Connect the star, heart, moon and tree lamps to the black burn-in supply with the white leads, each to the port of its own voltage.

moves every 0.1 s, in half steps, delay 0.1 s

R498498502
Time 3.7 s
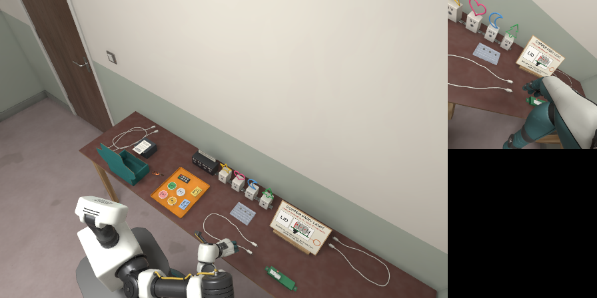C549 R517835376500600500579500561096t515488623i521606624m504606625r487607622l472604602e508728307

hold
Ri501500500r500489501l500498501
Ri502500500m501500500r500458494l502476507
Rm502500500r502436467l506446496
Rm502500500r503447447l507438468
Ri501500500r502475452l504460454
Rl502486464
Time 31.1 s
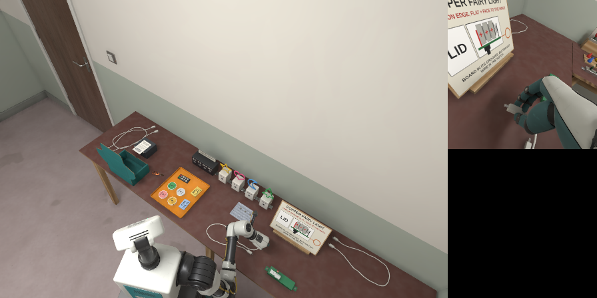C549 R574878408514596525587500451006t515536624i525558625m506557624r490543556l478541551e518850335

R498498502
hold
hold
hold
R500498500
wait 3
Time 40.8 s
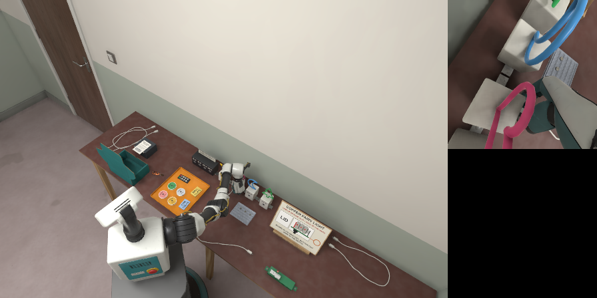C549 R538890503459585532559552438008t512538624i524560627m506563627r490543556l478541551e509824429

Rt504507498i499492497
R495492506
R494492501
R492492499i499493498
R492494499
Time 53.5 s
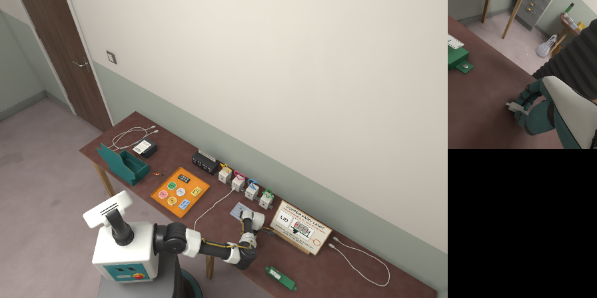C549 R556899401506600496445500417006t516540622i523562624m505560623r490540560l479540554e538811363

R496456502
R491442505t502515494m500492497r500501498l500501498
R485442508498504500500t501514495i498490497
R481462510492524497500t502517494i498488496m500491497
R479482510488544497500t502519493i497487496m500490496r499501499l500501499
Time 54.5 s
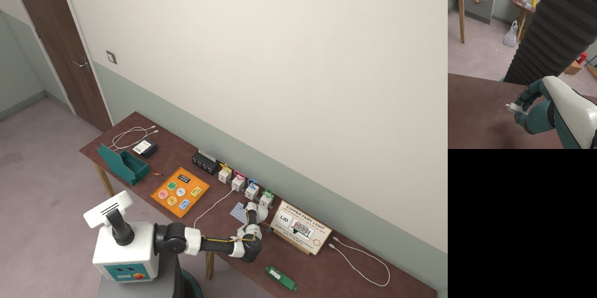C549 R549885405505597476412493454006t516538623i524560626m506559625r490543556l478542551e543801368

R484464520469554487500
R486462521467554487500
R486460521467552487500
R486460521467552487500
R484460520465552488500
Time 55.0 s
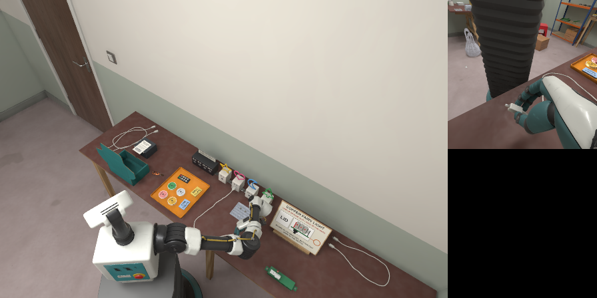C549 R545875410496585448400498504006t515538623i523560626m506559625r490543556l478542551e542803372

R480462520463550488500
R478460522461548488500
R476458522461546488500
R475454526459544486500
R473452529458540480500
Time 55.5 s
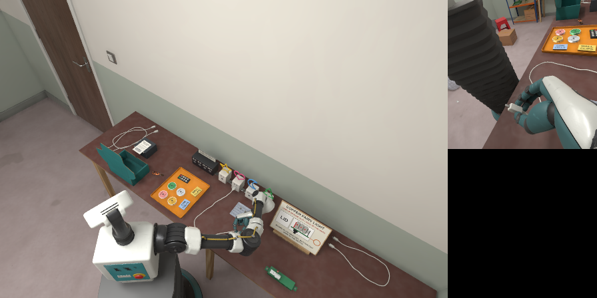C549 R540864416475564427413519546006t515538623i523560626m506559625r490543556l478542551e542801375

R470454535461534474500
R469458545468528462500
R471464551475522453500
R470480557487518446500
R472498559498516441500t502517494i499489496m499491497
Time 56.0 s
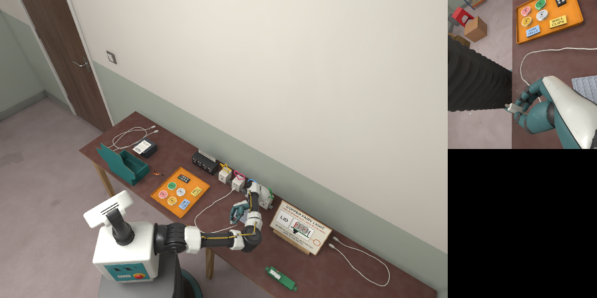C549 R532853426468548418442558557006t515538623i523560626m506559625r490543556l478542551e543798378

R475506564510516441500t502520492i498487495m499490496
R477508564520516444500t502522491i498486495m499489495
R477504564526518446500m500489495
R477498564531520449500
R475490564537522456500
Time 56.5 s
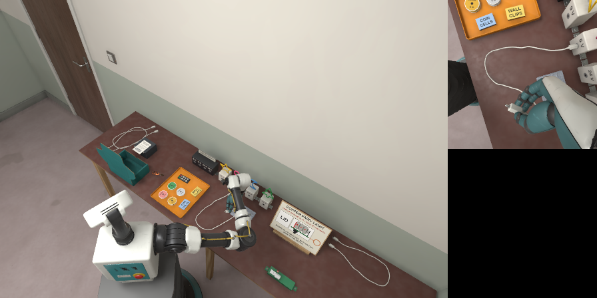C549 R526855444487569429489570571006t515538623i524560626m506559625r490543556l478542551e537810381

R474482560540524460500
R474472554544526462500
R475464546546526467500
R478454536547528471500
R483446524547532473500
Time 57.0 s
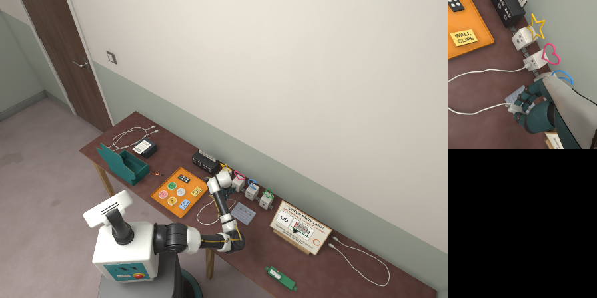C549 R520850462504593463529534590006t515538623i524559626m507559625r490543556l478542551e525826384

R489436511547534473500
R494432497545534475500
R500428482543536474500
R505428470541538474500
R506430458539542476500
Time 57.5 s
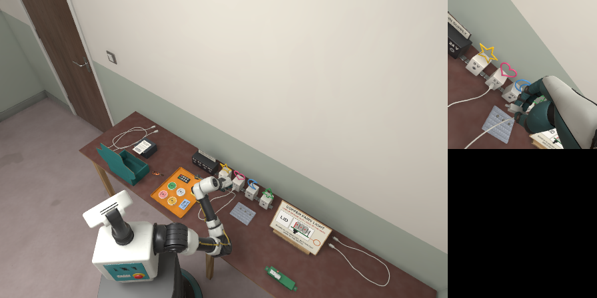C549 R519835465519598500557489582006t515538623i524559626m507559625r490543556l478542551e511838383

R505436452535544477500
R501444456532546479500
R493452467528546483500
R486462484521538488500
R484472498513526491500
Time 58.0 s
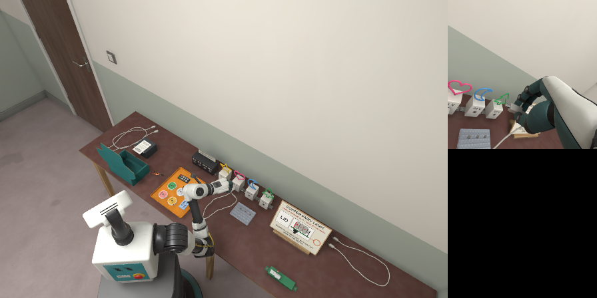C549 R521816454544587521579451538006t515538623i524559626m507559625r490543556l478542551e489848387

R490484503505514494500
R496496502500504498500
Rt502520492i497488495m499490495
R498498498t502515494i498490496m499492496
hold
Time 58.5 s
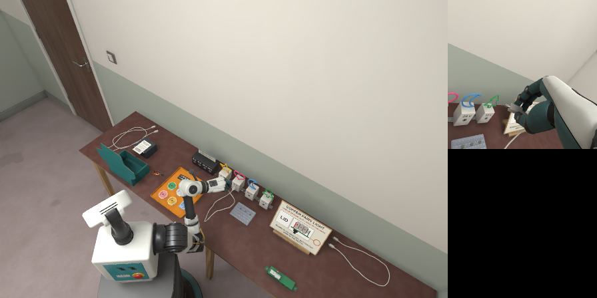C549 R519813454550584521581446525006t515538623i524559626m506559625r490543556l478542551e479849391

hold
Ri498490497
B502502502
B509507510
B520515522
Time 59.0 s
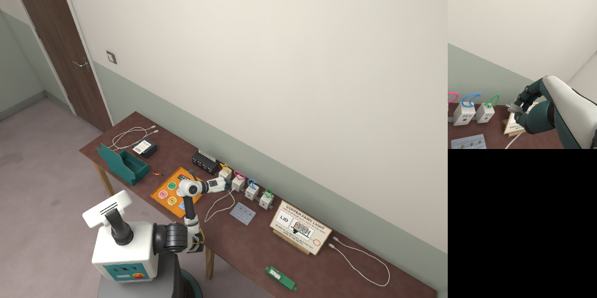C549 R519813454550584521580446525006t515538623i524559626m506559625r490543556l478542551e479849392

B529523532
R486498515498500498500 B535529539
B536530540
B533527537
B525520528
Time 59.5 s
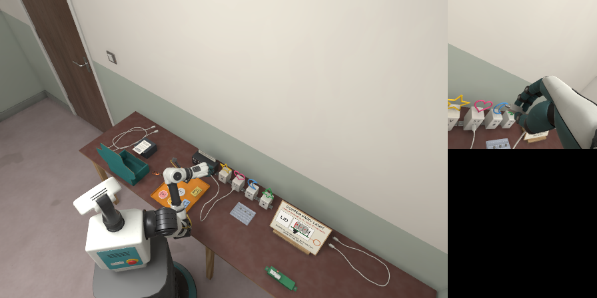C549 R492813481548584526576446535006t515538623i524559626m506559625r490543556l478542551e458849413

B513510515
B506504507
B509505510
B520511521
B531517531
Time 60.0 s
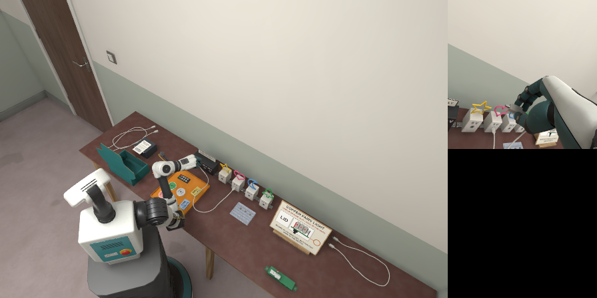C549 R478812491545584530574446539006t515538623i524559626m506559625r490543556l478542551e450849423

B538520537
B539521537
B535520534
B528516528
B517509518
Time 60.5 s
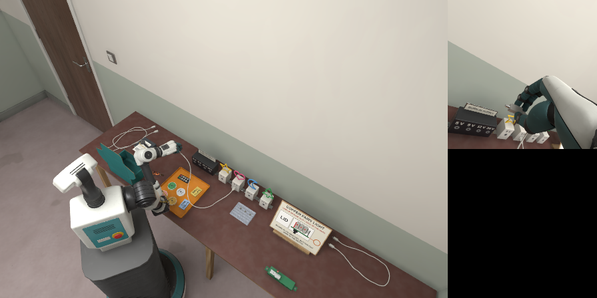C549 R445813519542584535568446549006t515538623i524559626m506559625r490543556l478542551e427849445

hold
hold
hold
hold
R489498505
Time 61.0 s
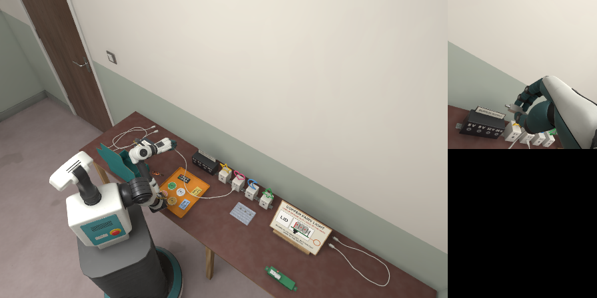C549 R440812521540584537567446551006t515538623i524559626m506559625r490543556l478542551e424849449

hold
hold
hold
hold
hold
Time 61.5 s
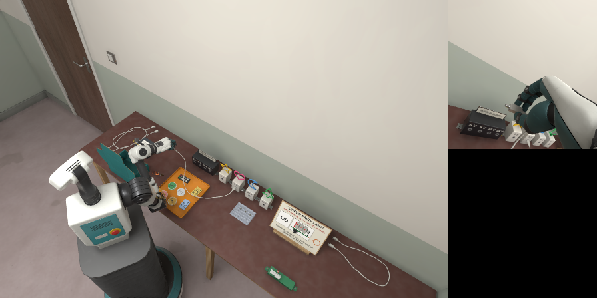C549 R438812522540584537567446551006t515538623i524559626m506559625r490543556l478542551e423849449

hold
hold
R500512502505502509500
R505528507508506517500
R511546509511510525500
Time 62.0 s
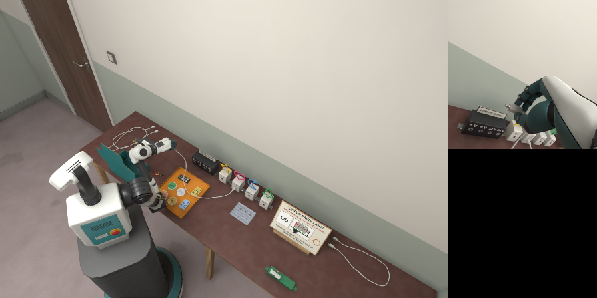C549 R439814522538584538569447550006t515538623i524559626m506559625r490543556l478542551e424849449

R515562512515512532500
R517568512514514536500
R517568514512516537500t502517494i498489496m500491496
R516570516510518539500t502520493i498488496m500490496
R514570518508518541500t503522491i497487495m500489495
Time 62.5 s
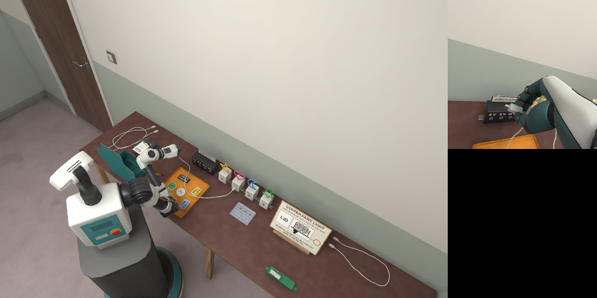C549 R443831526517588544587465535006t515538623i524559626m506559625r490543556l478542551e442848442

R514572518503522545500t503523490i497486495m499488495
R516572516499526544500t503524490
R519576514495532546500
R517574514491534547500
R517570514489536545500
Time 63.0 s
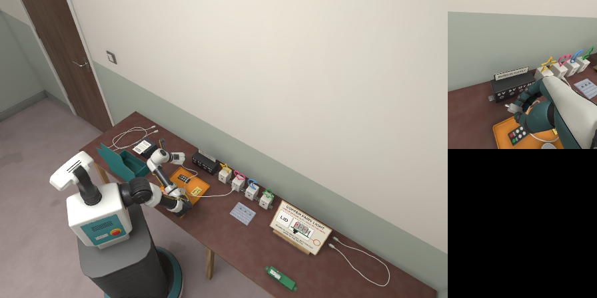C549 R447853531491589545599504512006t515538624i524559626m506559625r490543556l478542551e460840440

R515568512489538545500
R513564511489540545500
R513556509487540543500
R511548507490538537500
R510542505493532529500
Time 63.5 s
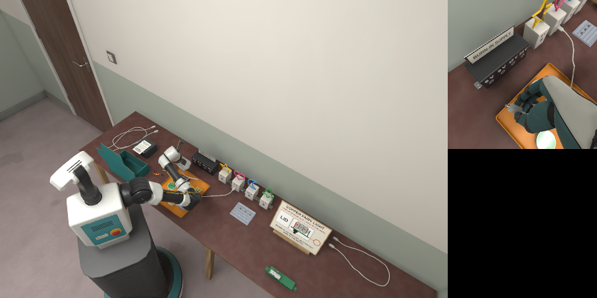C549 R451872535470585543586544475006t515538624i524559626m506559625r490543556l478542551e472829445

R511546511494518517500
R514548518497506506500
R514546520t502521491
R512538519t503524490i497485494m499487494
R507522511
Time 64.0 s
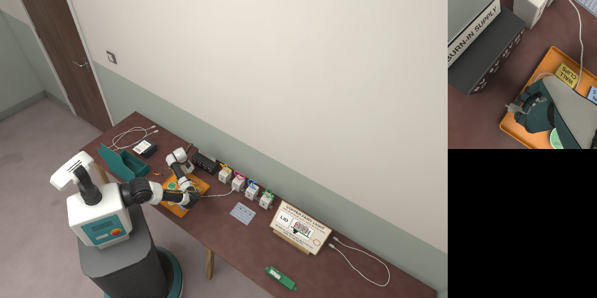C549 R455885539464582545574554460006t515538624i524559626m506559625r490543556l478542551e469831448

hold
Rt502521491i497487495m500489495
Rt502517493i497489496m500491496
R498498500
R503498506493504505500i498489496
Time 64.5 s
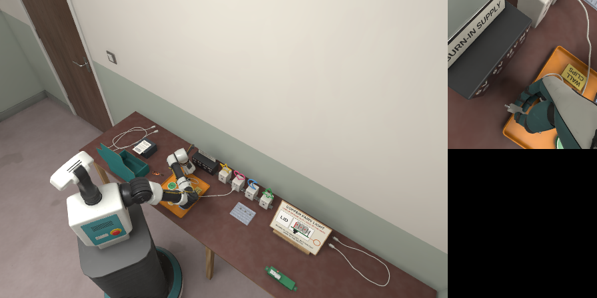C549 R456888540465582545574554460006t515538624i524559626m506558625r490543556l478542551e466833448

R510500515487510511500
R518502524480516514500
R519504528476520516500
R515500526479516512500
R512500521487508507500
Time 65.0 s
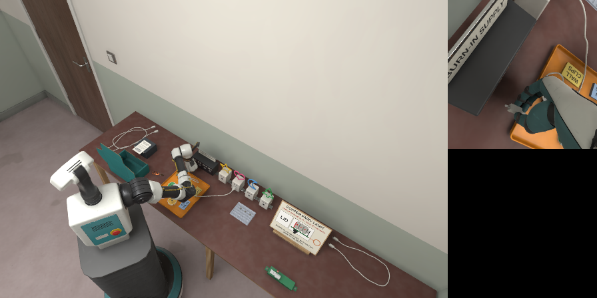C549 R459889545461584537564554445006t515538624i524559626m506558625r490543556l478542551e461831459

R512498517496504504500
R512496515
hold
R502496500
hold
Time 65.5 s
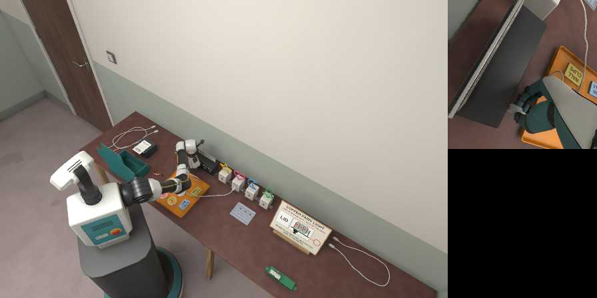C549 R462890550459585534559553439006t515538624i524559626m506558625r490543556l478542551e455828468

hold
R500496502
R500496504
R500496504
R502496504
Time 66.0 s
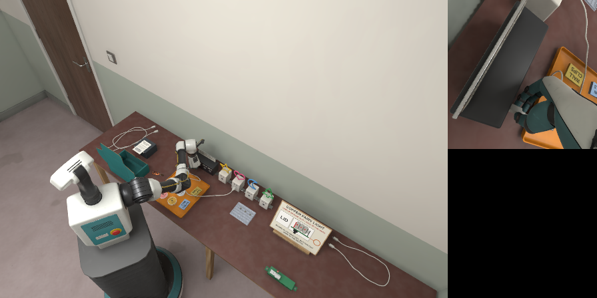C549 R463890551459585534559553439006t515538624i524559626m506558625r490543556l478542551e455828469

R504496504
R504496504
hold
Rt503520492i497488495m500490495
Rt503522491i497487495m500489495
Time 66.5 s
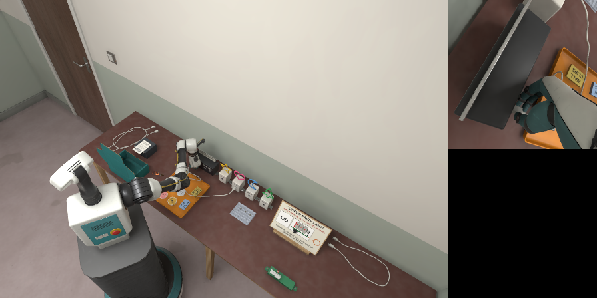C549 R464890552459585534559553439006t515538624i524559626m506558625r490543556l478542551e453827470

Rt503525490i497485495m500488494
hold
R504494504
R505492509i497485494m499487494
R505492511
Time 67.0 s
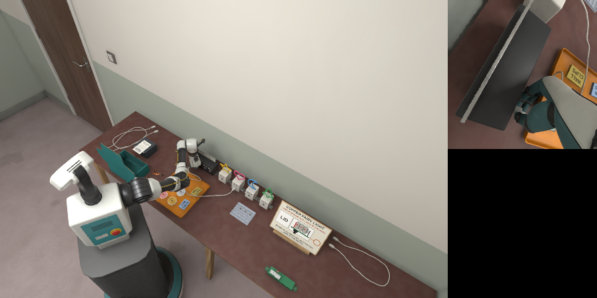C549 R464890552459585534559553439005t515538624i524559626m507559625r490543556l478542551e453827471

R507492513
R506492517
R507492515
hold
R507492513
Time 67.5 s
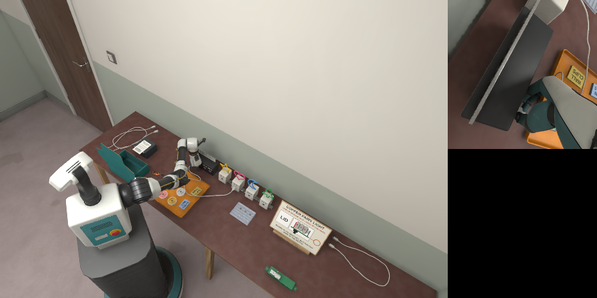C549 R465890553458585533559553439005t514539624i524559626m506559626r490543556l478542551e451825474

hold
hold
R503494508
R500494502
R496496498
R495496493
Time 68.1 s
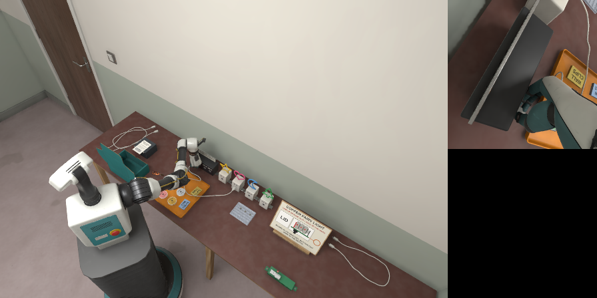C549 R465890553459585533559553439005t515538624i524559626m506558625r490543556l478542551e452826473

R495496493
R494496495t502522491i497486495m499489495
Rt502518493i498488496m499491496
Rt502519493m499490496
Rt502520492i498487495m499490495
Rt501513495i498492497m499494497r500499502l500499501
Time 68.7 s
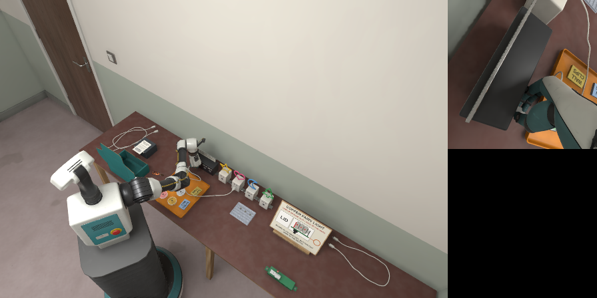C549 R464890553459585534559553439006t516538624i525559626m507558626r490543556l478542551e453827471

Rt500499499i499501499m499503499r500499504l501498505
Rt499490500i500507499m500508500r500497507l501498508
Rt499488500i500508499m500509500r500498508l501498507
Rt499489500i499507499m500508500
Rt500495500i499503500m500503500r500500502l500500502
Rr500500501
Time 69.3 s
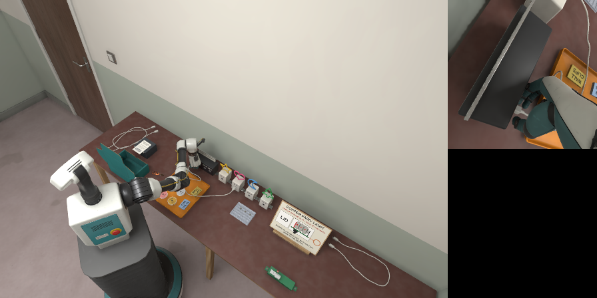C549 R464890552459585534559553439025t515527624i524567625m506567625r490540565l479539559e453827471

R500494496r500500501
R505480488
R510464483
R513454491502494496500
R516450504503486494500
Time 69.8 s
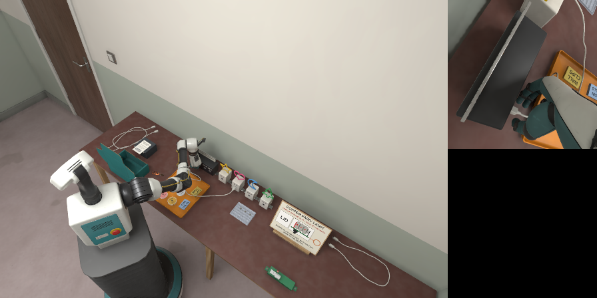C549 R465886551459585534559553439027t515526624i524568625m506568625r490540566l478539560e457826469

R520444518505472488500
R521440528510460481500
R522442537513454475500
R533440548517450472500
R533456548513448473500i502500500
